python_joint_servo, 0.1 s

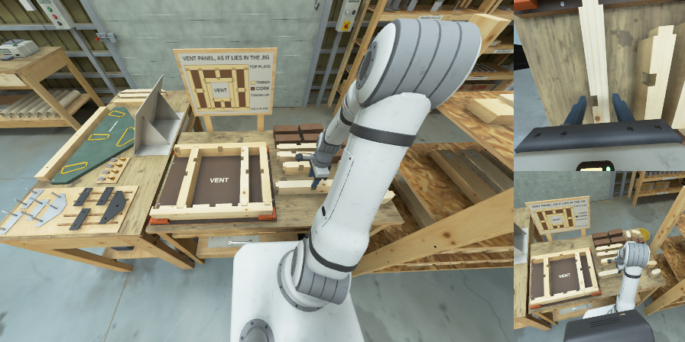R joints 18 21 131 0 28 -107, 428 -117 91, 0 0 -100, 100 0 0, 48. Torso joints 543. Base. Head -2 52. Camera -1 147 718, 62 -2 -79, -4 -100 0
arm.servo_j([0.306, 0.369, 2.285, -0.005, 0.488, -1.870])
arm.gripper.move(0.048)
torso.move(0.543)
base.move(0.000, 0.000, 0.000)
head.move(-0.037, 0.907)

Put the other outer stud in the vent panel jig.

arm.servo_j([0.279, 0.373, 2.294, -0.003, 0.475, -1.845])
head.move(-0.036, 0.905)
